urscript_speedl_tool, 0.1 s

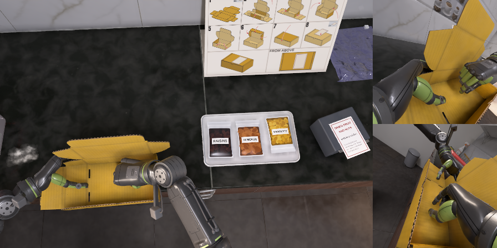R -167 973 153, -15 99 2, -98 -15 10, 4, tips 16 34 124, 15 62 125, 6 43 74, -10 40 66, -21 39 59. L -290 948 188, 87 50 4, -7 19 -98, 75, tips 15 -2 125, 21 -92 126, 4 -91 125, -13 -92 121, -27 -93 108. Base. Camera 1842, 1 94 33, 100 -1 0

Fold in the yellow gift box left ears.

speedl(in_tool([0.000, 0.000, 0.000, 0.00, 0.00, 0.00]), a=5) # right
rq_move(227) # right
set_thumb([-0.015, -0.019, 0.004]) # right
set_index([0.000, 0.000, 0.000]) # right
set_middle([0.000, 0.000, 0.000]) # right
set_ring([0.000, 0.000, 0.000]) # right
set_little([0.000, 0.000, 0.000]) # right
speedl(in_tool([-0.019, 0.016, -0.048, -0.11, -0.41, -0.36]), a=5) # left
rq_move(56) # left
set_thumb([0.000, 0.000, 0.000]) # left
set_index([0.000, 0.000, 0.000]) # left
set_middle([0.000, 0.000, 0.000]) # left
set_ring([0.000, 0.000, 0.000]) # left
set_little([0.000, 0.000, 0.000]) # left
set_base([0.000, 0.000, 0.00])
